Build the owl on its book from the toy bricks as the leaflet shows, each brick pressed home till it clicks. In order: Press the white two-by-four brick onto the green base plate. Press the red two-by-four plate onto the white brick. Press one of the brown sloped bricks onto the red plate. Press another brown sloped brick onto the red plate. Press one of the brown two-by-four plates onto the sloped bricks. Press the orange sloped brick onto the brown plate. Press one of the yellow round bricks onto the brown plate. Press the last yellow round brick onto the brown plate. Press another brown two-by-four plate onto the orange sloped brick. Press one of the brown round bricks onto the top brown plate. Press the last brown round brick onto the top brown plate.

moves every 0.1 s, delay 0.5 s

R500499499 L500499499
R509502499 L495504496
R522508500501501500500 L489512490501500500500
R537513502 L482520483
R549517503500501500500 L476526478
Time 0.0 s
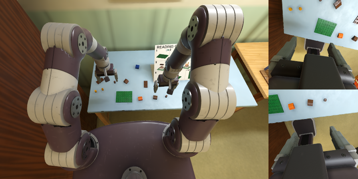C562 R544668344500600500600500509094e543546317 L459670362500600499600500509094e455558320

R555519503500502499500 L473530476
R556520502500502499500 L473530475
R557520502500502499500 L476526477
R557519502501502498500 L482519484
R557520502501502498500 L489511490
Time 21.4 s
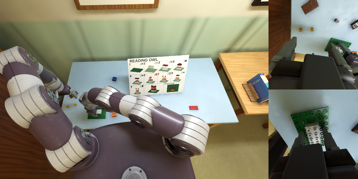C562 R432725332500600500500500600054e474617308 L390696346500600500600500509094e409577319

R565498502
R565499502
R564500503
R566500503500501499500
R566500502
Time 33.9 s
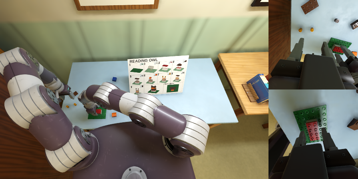C562 R433716333500600500500500600049e475605309 L390697346501600500600499509054e410578319

R558483510 L563508491500505499500
R558483510 L563508491500505499500
R559483511 L565508491500505499500
R559484511 L564508491500505500500
R559484511 L564507492500505500500
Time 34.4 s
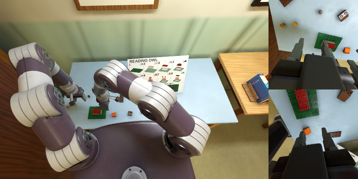C562 R460704338499600500500500600049e488583317 L416701342499600500600501502054e426576324

R559484511 L564507493500505500500
R559483511 L565507494500505499500
R559484511 L564507494500505499500
R558484511 L564508494500505499500
R559483511 L565511495500505499500
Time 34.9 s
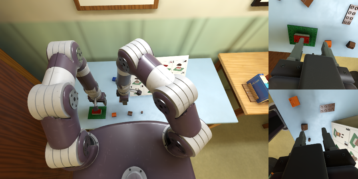C562 R494694344499600500500500600049e507571324 L453706336499600500600501492054e453579329

R559483511 L554515496500504498500
R558484511 L534518498
R550486510 L517514501500501499500
R537489507 L506506502500501499500
R522493504
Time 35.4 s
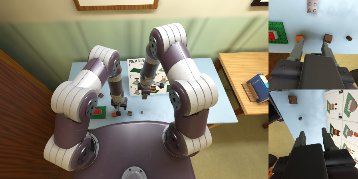C562 R522686349498600500500500600049e530562328 L482711331499600500599501483054e483585325

R509496501 L501499501
hold
R500499499
hold
hold
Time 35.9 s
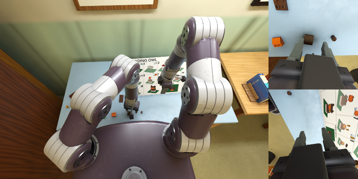C562 R548680353498600500500500600049e546558326 L494718330500600500598500480054e490591323

hold
R498499499 L498500500
R497499499
hold
hold
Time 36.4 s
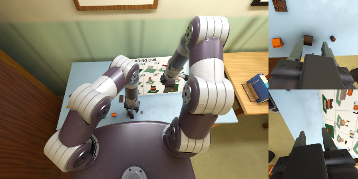C562 R549679354499600500500500600049e546558326 L495718330500600500598500480054e490591322

hold
L491499495
L484500492
L488503494
R499499499 L495508496
L499514498
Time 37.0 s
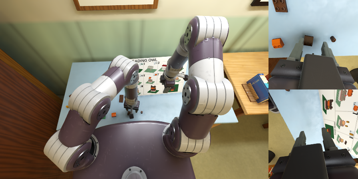C562 R549679354500600500500500600049e546558326 L494718330500600500598500480054e489592323

L500518499
L500518500
L499516499
L499509499
hold
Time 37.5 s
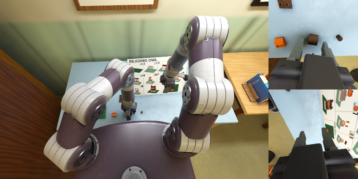C562 R549679354500600500500500600049e546558326 L491722328500600500598500480054e486595321

hold
L500499500500500500460
L499500499500500500460
L499500499500500500463
hold
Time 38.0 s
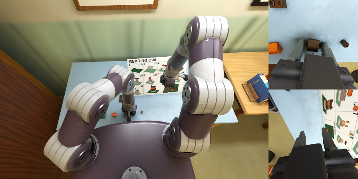C562 R549679354500600500500500600049e546558326 L491729328500600500598500480054e486602321

L500497499
L500484499
L496470500501497500500
L478468500500484500500
L459472501500469500500
L447482501500460500500
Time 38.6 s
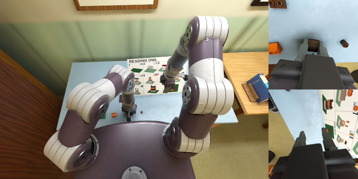C562 R549679354500600500500500600049e546558326 L491729328500600500598500480031e486602321

L442491501500456500500
L441496501500455501500
L441497501500455501500
L441497500500455501500
L441497500500454501500
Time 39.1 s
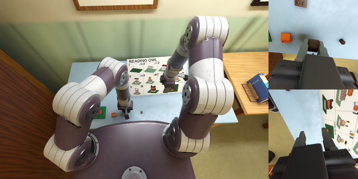C562 R549679354499600500500500600049e546558326 L479715330501600501599499511031e472588320

L442498501500455501500
L444501501499457501500
L457508499499467501500
L472513499500478501500
L486511500501489502500
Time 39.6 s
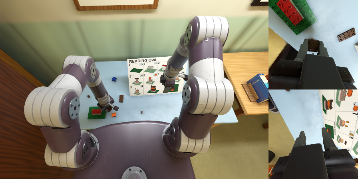C562 R549679354499600500500500600049e546558326 L446712332501600501550499586031e445586321

L496506499
L500502498500499500500
hold
L500500499500500500500
hold
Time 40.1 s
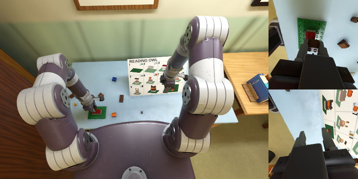C562 R549679354500600500500500600049e547558326 L427716333501600500501500600031e429590323

hold
L500499495
L500500490
L500502492
L500503497
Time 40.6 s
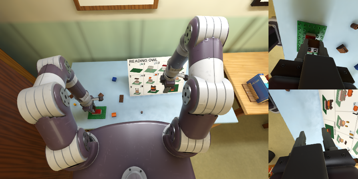C562 R549679354500600500500500600049e546558326 L426718333500600500500500600031e429591324

L500503499
L500503499
L501503499
L501503499
L500502499
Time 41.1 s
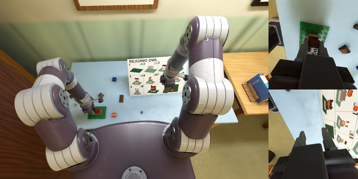C562 R549679354500600500500500600049e546558326 L426718330500600500500500600031e429592322

hold
hold
L500503499
L500505499
L500506499
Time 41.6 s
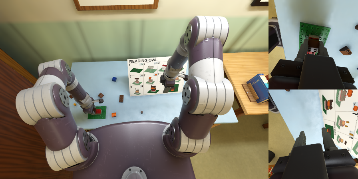C562 R549679354500600500500500600049e546558326 L426720330500600500500500600031e429594321

L500506499
hold
hold
L500503499
L500501499
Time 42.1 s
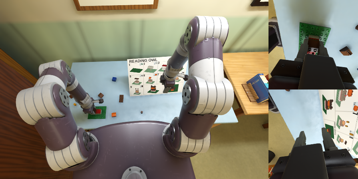C562 R549679354500600500500500600049e546558326 L426721331500600500500500600031e429594322

L500500499
hold
hold
hold
L500500499500500500523
hold
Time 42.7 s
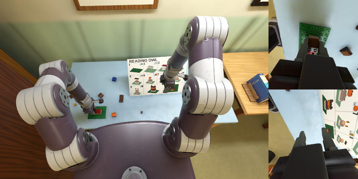C562 R549679354500600500500500600049e546558326 L426721330500600500500500600031e429594321

hold
hold
hold
hold
hold
hold
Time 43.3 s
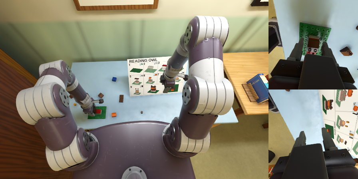C562 R549679354500600500500500600049e546558326 L426721330500600500500500600054e429594321

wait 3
L500497499
Re500500499 L500485499e502487493
L501474503500502500500e506478487
L505475518499510500500
L507479536499518501500
L509492548500523501500
L511505552500525500500
L512512552500526500500
L511516548500524500500
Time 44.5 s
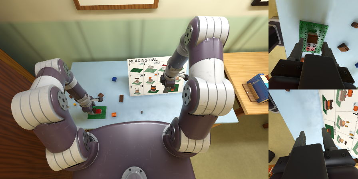C561 R549678354500600500500500600049e546557326 L428711336500600500510500599054e431587319

L508519533501516499500
L505519517501509499500
L501511506
L500503501
hold
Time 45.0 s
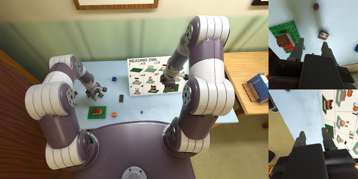C562 R549678353500600500500500600049e546557325 L433715360499600499549501587054e438596328

hold
hold
hold
L499507498500501500500
L499515498
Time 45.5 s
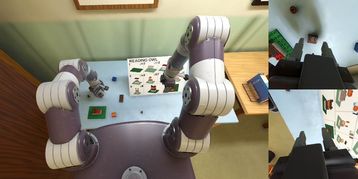C562 R549678353500600500500500600049e546557325 L434720365500600500556500583054e439602331

L499518498501501500500
L500515499
L500508499
hold
hold
hold
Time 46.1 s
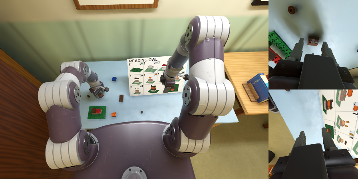C562 R549678353500600500500500600049e546557325 L434726365500600500557500582054e438607331

hold
L500499500500500500460
L500499500500500500460
L500499499500500500463
hold
L500492499
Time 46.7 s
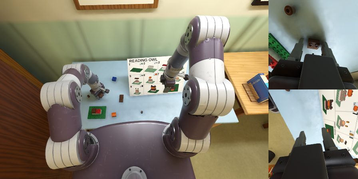C562 R549678353500600500500500600049e546557325 L434728364500600500557500582052e438609331

L500479499
L501469491500496500500
L501465477500489500500
L502468463499482500500
L503477453499477500500
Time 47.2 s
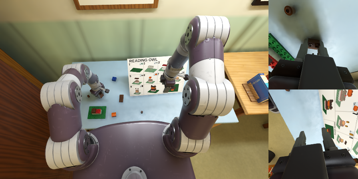C562 R549678353500600500500500600049e546557325 L434726365500600501557499582031e438608331

L503485448499474500500
L503490446499474499500
L503497453499477499500
L502506467499483500500
L501509481499491500500
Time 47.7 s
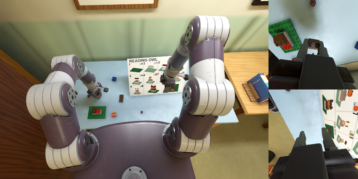C562 R549678353500600500500500600049e546557325 L434711351500600501535499594031e439589324

Re500500501 L500507491e500507495
L500504498500499500500e501504495
L500501499
hold
hold
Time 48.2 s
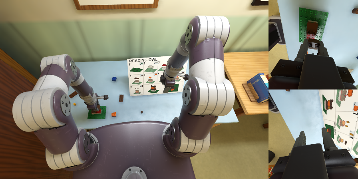C562 R549678354500600500500500600049e546557326 L435711331500600500501500600031e438585319

hold
L500501499
Re500500501 L499504499e500505497
Re500500502 L499508499e500509497
Re500500502 L500510499e500511499
L499510499
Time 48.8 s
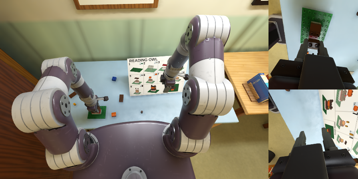C562 R549678354500600500500500600049e546557325 L435712330500600500500500600031e438586318

L498508499
L498506500
Re500500501 L499505499e500507497
hold
L500500499
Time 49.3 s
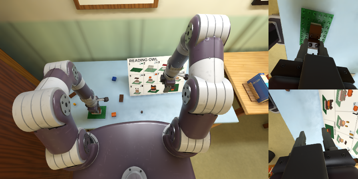C562 R549678354500600500500500600049e546556326 L435717330500600500500500600031e437590317

hold
hold
hold
hold
L501500499
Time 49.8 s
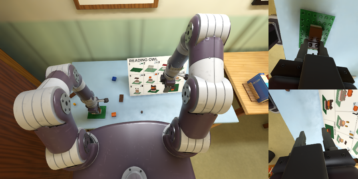C562 R549678354500600500500500600049e546556326 L434719330500600500500500600031e437593317

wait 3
L500503499
L500505499
L500506499
L500506499
hold
hold
L500503499
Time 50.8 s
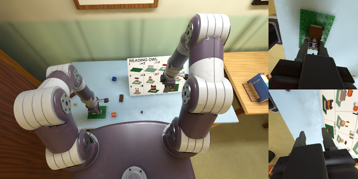C562 R549678354500600500500500600049e546556326 L434719330500600500500500600031e437594317

L500501499
L500500499
hold
hold
L500500499500500500523
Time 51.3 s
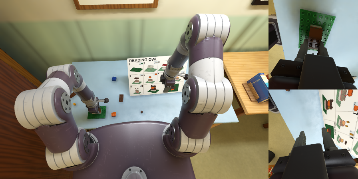C561 R549678354500600500500500600049e546556327 L434719331500600500500500600031e437594317

hold
hold
hold
L500491499
L500476499
L490470506500496500500
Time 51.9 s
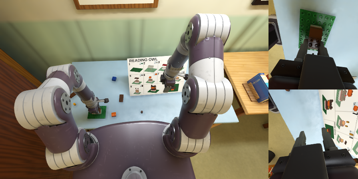C562 R549677354500600500500500600049e546556326 L435720330500600500500500600054e437594317

L472475517500489500500
L457486527500483500500
L451498532500481500500
L449505533500481500500
L448506532500480500500
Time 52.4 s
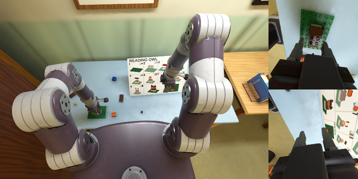C562 R549677354500600500500500600049e546556326 L433712331500600500498500600054e436587315

L448506532500480501500
L449506532500480501500
L449508533501480501500
L449511532501481501500
L458515525501484501500
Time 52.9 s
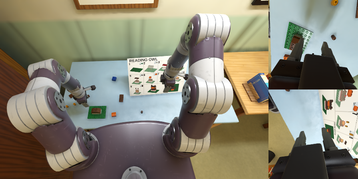C562 R549677354500600500500500600049e547556326 L408710348501600500464501593054e422592318

L474519515501490502500
L488516508501495502500
hold
hold
hold
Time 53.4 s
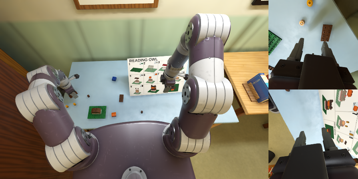C562 R549677354500600500500500600049e547556326 L384715364501600499437501577054e409611323

hold
L499508499
L498515498
L499517498
L500514499
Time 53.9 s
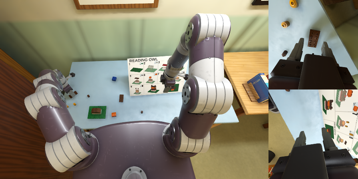C562 R549677353500600500500500600049e547556326 L380721367500600500432500573054e408617323

L501508500
hold
hold
hold
hold
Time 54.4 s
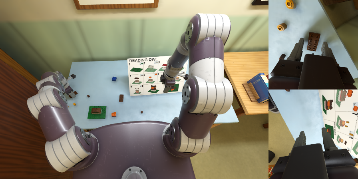C562 R549677353500600500500500600049e547556326 L379727367500600500432500573054e408625323

hold
L500498499
hold
L501498499
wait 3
L500499499500500500460
L500499499500500500460
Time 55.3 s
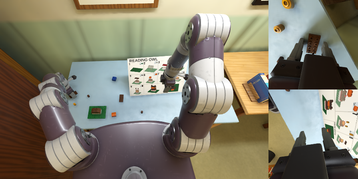C562 R549677353500600500500500600049e547556326 L379728367500600500432500573054e408625323

L501499499500500500460
hold
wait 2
L500498499500500500469
hold
L501491499
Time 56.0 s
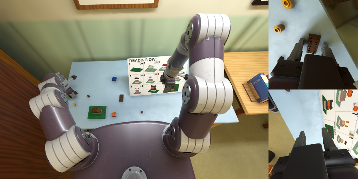C562 R549677353500600500500500600049e547556326 L379728367500600500432500573054e408625323

L501477499
L508468494500503500500
L522466484500509500500
L536471475500514500500
L544480469499518499500
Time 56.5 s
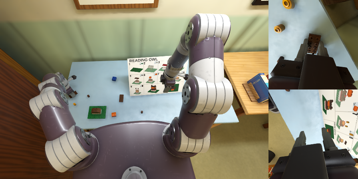C562 R549677353500600500500500600049e547556326 L379727367500600500432500573031e408624323

L548488466498519499500
L548492466498519499500
L548492466499520499500
L548492466499520499500e526479488
L548493466499520499500
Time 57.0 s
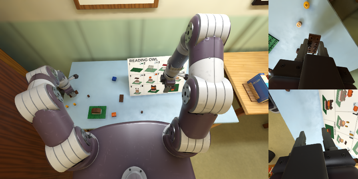C562 R549677353500600500500500600049e546556326 L392712358499600502447498585031e414599320

L548495466499520499500
L542501470500517499500
L530509478500512499500
L516511487499507499500
L507508495
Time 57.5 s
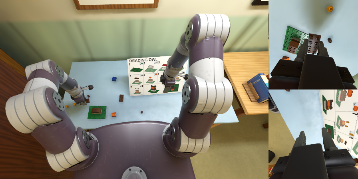C562 R549678354500600500500500600049e546557326 L417708340499600501481499598031e427587315

L502504498500500500500
hold
hold
hold
hold
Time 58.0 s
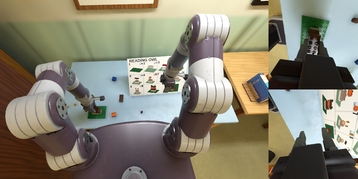C562 R549678354500600500500500600049e546557326 L430712330500600500500500600031e435587314

L500502500
L500504500
L500504500
L500503500
L500503500
L500503499
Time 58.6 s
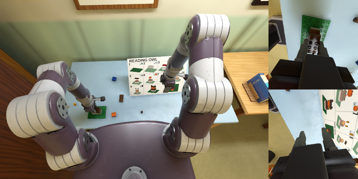C562 R549678354500600500500500600049e546557326 L431712330500600500500500600031e435587314

L500502499
hold
hold
L500499499
L500498498
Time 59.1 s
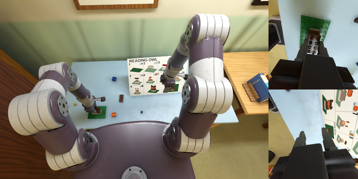C562 R549678354500600500500500600049e546557326 L431715331500600500500500600031e435589315

L501497498
L501498498500501500500
hold
L500500499
L500501499
L500502499
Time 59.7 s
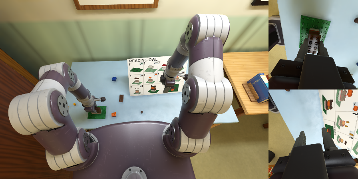C562 R549678354500600500500500600049e546557326 L431714330500600500500500600031e435589314

L500502499
hold
L500500499
hold
hold
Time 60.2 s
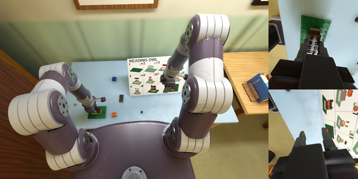C562 R549678354500600500500500600049e546557326 L431715330500600500500500600031e435589315

L500503499
L500505499
L500506499
L500505499
L500505499
hold
L500503499
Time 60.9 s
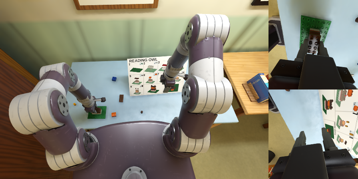C562 R549678354500600500500500600049e546557327 L431716330500600500500500600031e434590315

L500501499
L500500499
hold
hold
L500500499500500500523
hold
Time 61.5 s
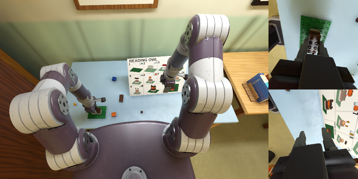C562 R549678354500600500500500600049e546557327 L431716331500600500500500600031e434590315

hold
hold
L501491499500501500500
L503478499500503500500
L510475498500513500500
L522485496500529500500
